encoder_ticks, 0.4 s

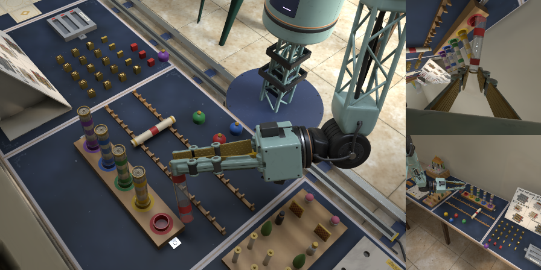R joints -43 66 92 -94 77 6, 901 359 193, 77 -61 -19, 61 63 48, 28. Torso joints 224. Base. Camera 1202 711 896, -43 -43 -79, -75 66 5
1561,2799,3092,978,2919,2121,28,224,0,0,2048

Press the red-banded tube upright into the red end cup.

1597,2810,3193,689,2977,2055,19,224,0,0,2048
